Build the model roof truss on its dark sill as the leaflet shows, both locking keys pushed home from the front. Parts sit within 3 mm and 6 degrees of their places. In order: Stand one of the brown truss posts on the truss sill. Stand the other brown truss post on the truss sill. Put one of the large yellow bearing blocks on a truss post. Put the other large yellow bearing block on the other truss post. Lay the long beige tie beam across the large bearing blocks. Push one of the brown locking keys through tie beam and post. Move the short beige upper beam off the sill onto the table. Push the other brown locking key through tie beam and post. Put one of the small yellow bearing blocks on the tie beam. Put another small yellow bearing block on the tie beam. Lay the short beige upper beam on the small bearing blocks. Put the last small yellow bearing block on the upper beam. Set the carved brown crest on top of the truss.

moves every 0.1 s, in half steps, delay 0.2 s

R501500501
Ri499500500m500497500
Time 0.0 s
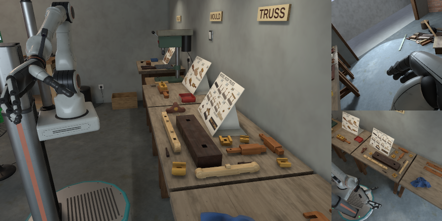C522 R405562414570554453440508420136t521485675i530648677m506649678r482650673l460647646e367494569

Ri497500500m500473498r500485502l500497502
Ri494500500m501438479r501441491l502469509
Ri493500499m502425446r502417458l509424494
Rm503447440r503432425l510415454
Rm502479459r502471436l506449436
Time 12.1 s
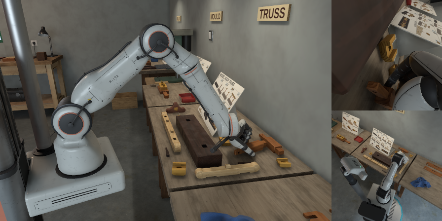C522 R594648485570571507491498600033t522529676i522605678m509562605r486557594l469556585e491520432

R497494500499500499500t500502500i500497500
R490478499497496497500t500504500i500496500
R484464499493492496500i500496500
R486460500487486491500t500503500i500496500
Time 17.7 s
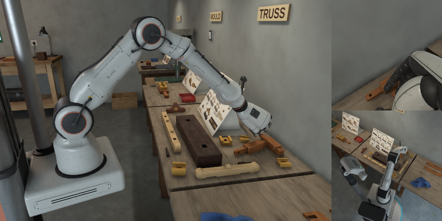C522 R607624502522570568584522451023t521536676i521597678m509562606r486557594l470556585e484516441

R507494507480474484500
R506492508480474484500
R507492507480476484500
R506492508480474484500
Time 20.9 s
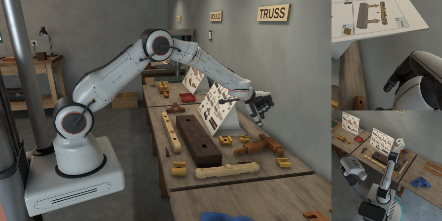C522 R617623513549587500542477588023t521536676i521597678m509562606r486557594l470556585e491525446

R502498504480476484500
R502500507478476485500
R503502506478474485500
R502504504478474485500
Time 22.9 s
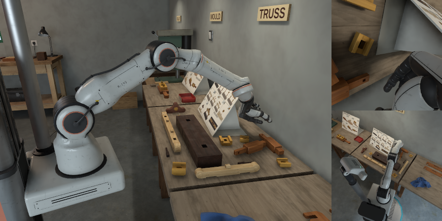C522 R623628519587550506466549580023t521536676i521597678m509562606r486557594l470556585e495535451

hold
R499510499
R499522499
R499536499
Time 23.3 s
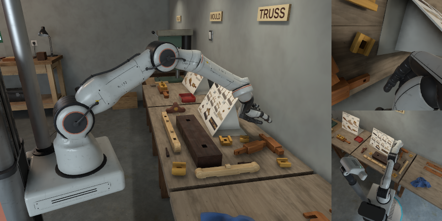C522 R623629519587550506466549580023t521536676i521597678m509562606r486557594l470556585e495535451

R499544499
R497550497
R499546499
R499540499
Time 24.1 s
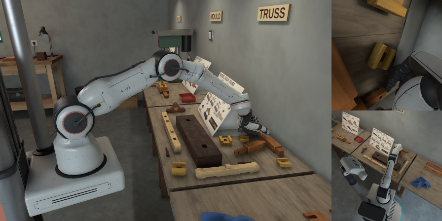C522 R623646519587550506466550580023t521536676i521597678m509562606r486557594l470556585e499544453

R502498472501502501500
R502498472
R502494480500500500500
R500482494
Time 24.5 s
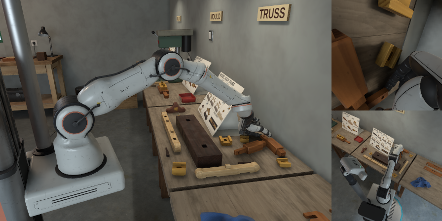C522 R624646514586550505467549581023t521536676i521597678m509562606r486557594l470556585e499543451

R497464506
R497448506
R497440500
R499442499
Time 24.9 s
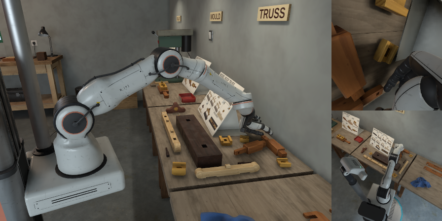C522 R624639514587550506467549581023t521536676i521597678m509562606r486557594l470556585e498539450

R499448499
R499462499
R499472499
R499486499
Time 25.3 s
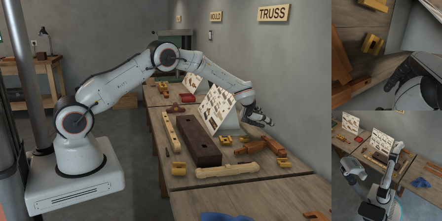C522 R624628514586550506466549580023t521536676i521597678m509562606r486557594l470556585e495533449

hold
hold
R494492495504506501500t500497500i500503500
R488488492509512503500t500491500i500509500
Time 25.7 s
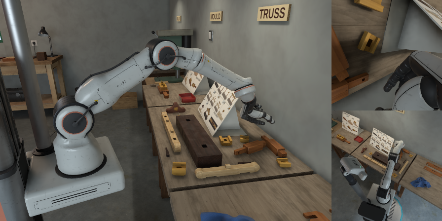C522 R624627514586550505467549580023t521536676i521597678m509562606r486557594l470556585e495533449

R491488486513518501500t500490500i500510500
R495496485516524504500
R502498483517528505500
R507498484519528504500
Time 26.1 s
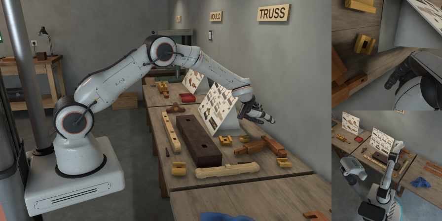C522 R623626512586551500475543587036t521527676i522606678m509562606r486557594l470556585e493530448

R507502484517530502500
R507500484517530502500
R507500487516530504500
R507500487516532504500
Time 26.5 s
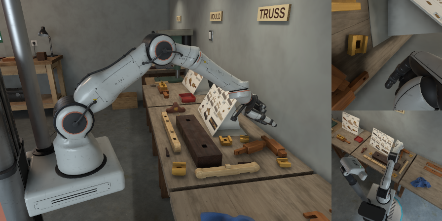C522 R624626507582555487496528596038t521525676i521608678m509562606r486557594l470556585e492528448

R507500490516532501500
R507498490516532501500
R507496493511526500500
R504496496508516500500
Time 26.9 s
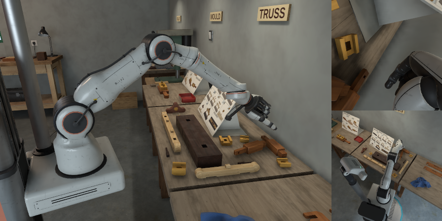C522 R626627504576560475519516597038t521525676i521608678m509562606r486557594l470556585e492529449

R500498497504512501500
R501498496504512501500
R501498496504512501500
R503498494507518504500
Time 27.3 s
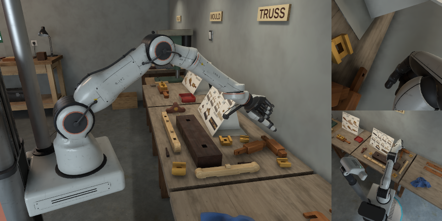C522 R626627503572562470530511595038t521525676i521608678m509562606r486557594l470556585e492529451

R504498493511528505500
R505498494514532505500
R504496496514532505500
R503494497514532505500
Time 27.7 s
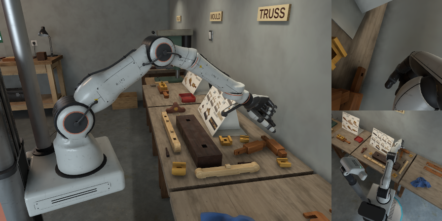C522 R627628502565566463544506589038t521525676i521608678m509562606r486557594l470556585e492530452

R501494499514532505500
R503494497516534504500
R503494497514532505500
R503494497516532507500
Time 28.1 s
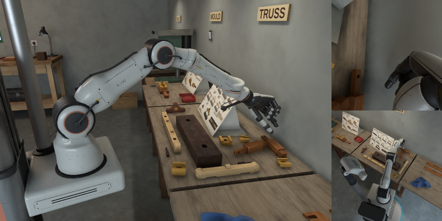C522 R627628501550575457567498574038t521525676i521608678m509562606r486557594l470556585e492534455

R503492497517532508500
R501494493517530508500
R503492491517530508500
R504494487516530509500
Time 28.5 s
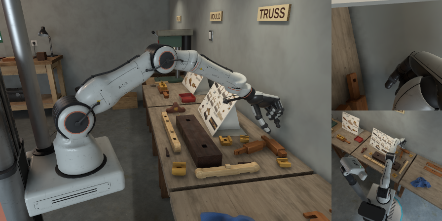C522 R627627500536582456581495558038t521525676i521608678m509562606r486557594l470556585e494538457

R504494484517530511500
R502494480520528511500
R505494477520528511500
R505498472519528509500
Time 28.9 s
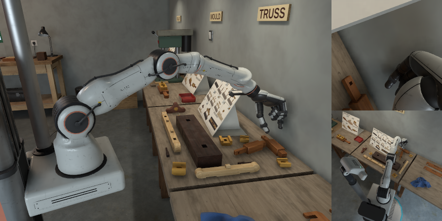C522 R627627498518591463594495535038t521525676i521608678m509562606r486557594l470556585e497544457

R506504470517526511500
R505506472514520508500
R503512476509512505500
R502508483504506501500
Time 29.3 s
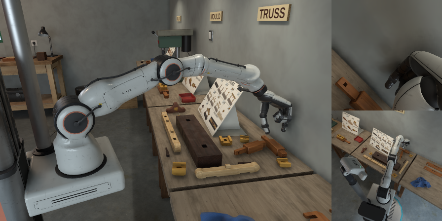C522 R627628493506596473598499517038t521525676i522607678m509562606r486557594l470556585e499548455

R501504490501504501500
hold
Ri499502500
Rt500502500i499500500
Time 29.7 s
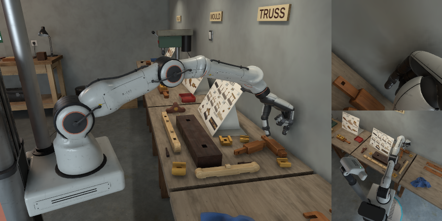C522 R627630491503597476599500513037t521525676i522606678m509562605r486557594l470556585e500549454

R500508494t500505500i500497500
R500522492t501514498i501488498m500500497r500500497l501500497
R498538487497500500500t500501500i500501500m500500499r500500499l501500500
R497548486i500503501m500500501r500500501
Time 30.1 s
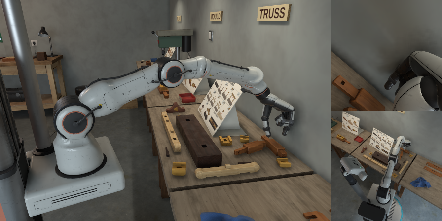C522 R628632490503597476599500513029t522531676i522601677m509562605r486557593l470556584e501550453

R497552486499500499500
R498552487
R498542490
R500528492
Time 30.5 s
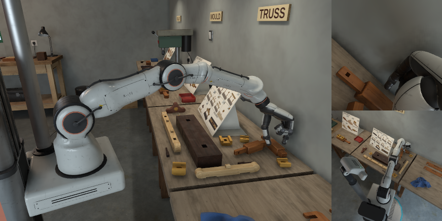C522 R628643488503597474599500513033t521529676i522604678m509562605r486557594l470556585e502553453

R500512494
hold
hold
hold
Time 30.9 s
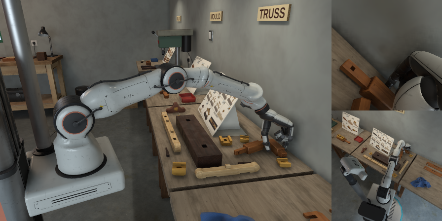C522 R628648486504597474599500513033t521529676i522604678m509562605r486557594l470556585e503555453

hold
R497496500t500504500i499495499
R496496502t500510500i499489499
Rt500512500i500488500
R497498500t500511500i500490500
Rt501504499i501496499m500500499r500500499l500500499
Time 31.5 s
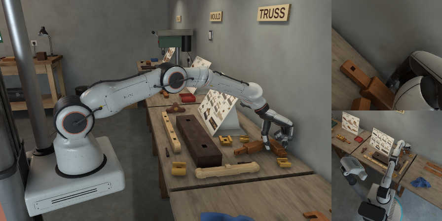C522 R628647487504597474599500513023t521535676i521597678m509562605r486557594l470556585e502554453

Rt501513496i502487496m500500496r500500496l500500497
Rt502523493i504477492m500499495l501500496
Rt502525492i503476492m500500495r500500496l501501496
Rt502526492i503475492m500500495r500500496l501501496
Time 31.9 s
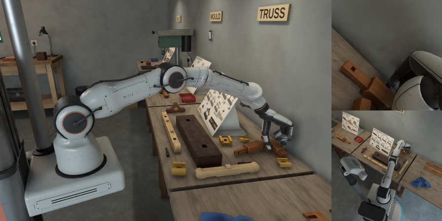C522 R627647487504597474599500513018t522539676i522594678m509562604r486557592l470556583e502554453

Rm500500496r500500496
Ri504475492m500500496r500501496l500501497
Rm500500496r500501496l500501497
Rm500500496r499501496l500501497
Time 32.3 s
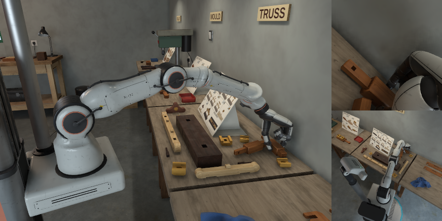C522 R627647487504597474599500513016t522540676i521593677m510562597r486557587l470557578e502554453

Rm500500496r499501496l500501497
R499494499
R496476499503502500500m500501497r500502498l500501498
R491456497507504501500
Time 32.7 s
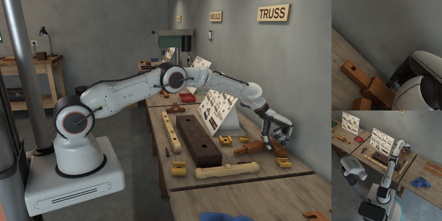C522 R628647487504597474599500513016t522540676i521593677m510562591r486558582l469559574e502554453

R481446491517506502500m499502499r500502499
R471452487526508505500
R466460484531510505500
R464466486534512505500
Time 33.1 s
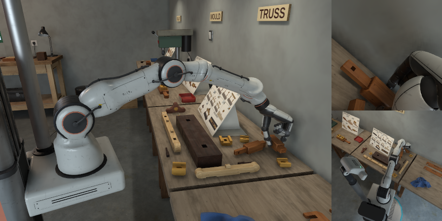C522 R625639486502598482600500509017t522540676i521593677m509563589r486560580l469559573e499542449

R463474484534516505500
R461478486534518505500
R461480486533518503500
R463482487533520503500
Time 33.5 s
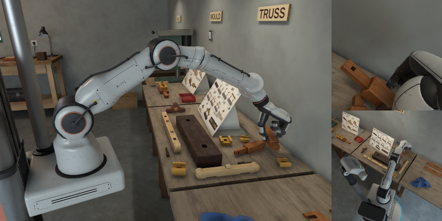C522 R617633485499600507600501499017t521540676i521593677m509564589r486560580l469559573e494527442

R461484486531522502500
R460486487530522500500
R461486489530522500500
R460486487530524500500
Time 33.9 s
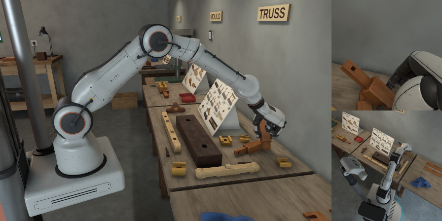C522 R610630484501596527599503487017t521540676i521593677m509564589r486560580l469559573e489520438

R459488489528524499500
R459488491525524499500
R464490494520522499500
R469492495518520498500
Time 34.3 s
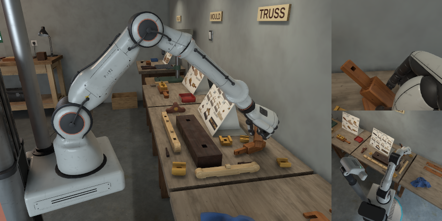C522 R601627482510587549595507468017t521540676i521593677m509564589r486560580l469559573e480510434

R467494497517518499500
R462490494518522498500
R456488494520526497500
R450490492520530494500
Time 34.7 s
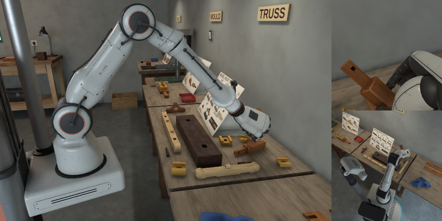C522 R595625482520579559589511455017t521540676i521593677m509564589r486560580l469559573e475505433

R452490493520530494500
R449490493520528494500
R447490495518530492500
R443490496517530491500
